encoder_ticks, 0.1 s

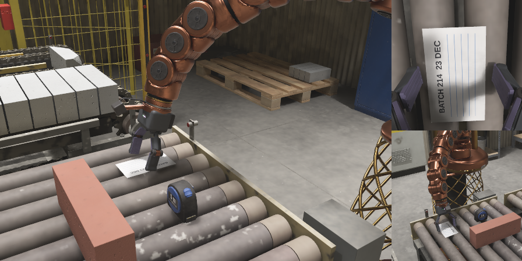R joints 15 23 19 13 4 15 -55, 643 -399 765, 34 0 -94, 0 -100 0, 85. Torso joints 582. Camera 955 364 1230, -47 -77 -43, -86 52 0
2222,2309,2259,2192,2098,2216,1426,85,582

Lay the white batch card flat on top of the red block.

2220,2313,2260,2191,2107,2214,1419,80,582
